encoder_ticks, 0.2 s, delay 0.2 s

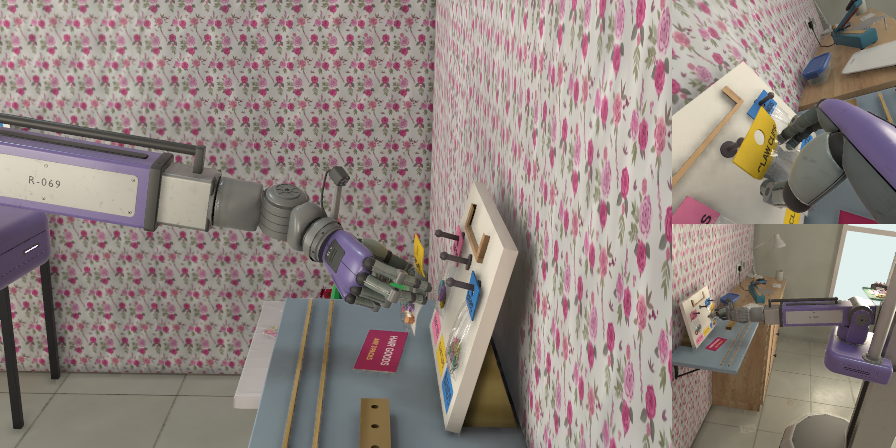R joints -12 80 54 -72 -41 161, 772 30 135, 91 16 -38, 16 -99 -4, 46, tips 15 14 122, 24 74 123, 6 77 123, -9 31 76, -18 32 69. Torso joints 591. Base. Camera 905 -1092 552, -20 94 -28, 98 21 0
1916,2962,54,1227,1586,3878,46,15,14,122,24,74,123,6,77,123,-9,31,76,-18,32,69,591,0,0,2048

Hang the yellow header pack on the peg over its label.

1917,2986,61,1321,1552,3765,44,15,15,122,24,73,123,6,76,123,-9,31,76,-18,32,69,591,0,0,2048
